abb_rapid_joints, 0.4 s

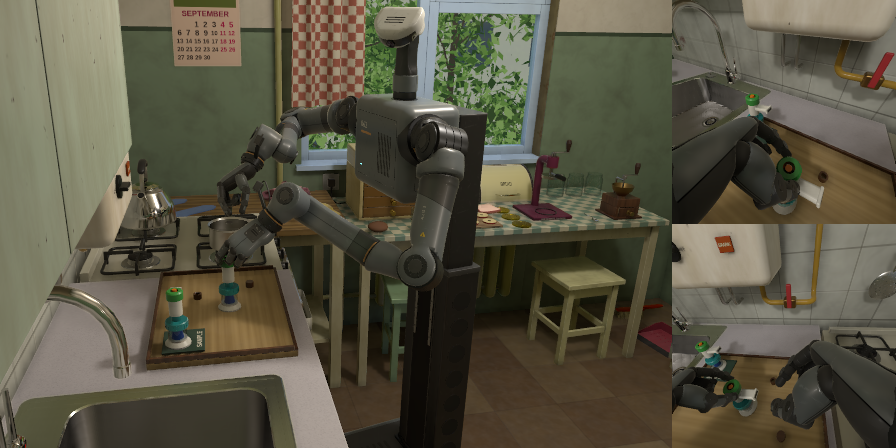R joints 24 77 -41 144 38 -59 115, 482 -112 231, 6 62 -78, 91 -35 -21, 7, tips 17 30 123, 25 62 125, 6 44 74, -13 40 67. L joints 16 26 -45 119 -2 -79 105, 537 19 148, 24 -56 -80, -83 -54 13, 18, tips 17 -22 124, 25 -68 125, 6 -45 64, -14 -43 56. Torso joints 808. Camera 864 1374 726, -39 -86 -33, -91 41 2
T_ROB_R: MoveAbsJ [24.3,77.2,-41.2,144.1,38.1,-59.3,114.6], vmax, fine, tool0;
T_ROB_R: g_MoveTo 6.7;
T_ROB_R: Set_thumb [17.1,29.9,123.1];
T_ROB_R: Set_index [24.9,62.5,124.6];
T_ROB_R: Set_middle [5.6,43.7,74.4];
T_ROB_R: Set_ring [-13.1,40.2,66.7];
T_ROB_L: MoveAbsJ [16.4,25.7,-45.5,119.4,-1.9,-78.7,105.2], vmax, fine, tool0;
T_ROB_L: g_MoveTo 18.1;
T_ROB_L: Set_thumb [16.9,-21.9,123.6];
T_ROB_L: Set_index [25.4,-68.0,124.7];
T_ROB_L: Set_middle [5.6,-45.1,63.7];
T_ROB_L: Set_ring [-13.6,-42.9,56.1];
Set_torso [808.1];

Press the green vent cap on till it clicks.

T_ROB_R: MoveAbsJ [24.3,77.2,-41.2,144.0,38.1,-59.3,114.6], vmax, fine, tool0;
T_ROB_R: g_MoveTo 7.0;
T_ROB_R: Set_thumb [17.1,29.7,123.1];
T_ROB_R: Set_index [24.6,61.7,124.7];
T_ROB_R: Set_middle [5.6,43.5,74.4];
T_ROB_R: Set_ring [-13.2,40.3,66.3];
T_ROB_L: MoveAbsJ [15.9,25.6,-45.8,118.6,-2.4,-77.7,105.5], vmax, fine, tool0;
T_ROB_L: g_MoveTo 2.9;
T_ROB_L: Set_thumb [21.0,-48.8,115.6];
T_ROB_L: Set_index [23.4,-43.9,115.6];
T_ROB_L: Set_middle [5.6,-45.1,64.7];
T_ROB_L: Set_ring [-13.4,-42.5,56.4];
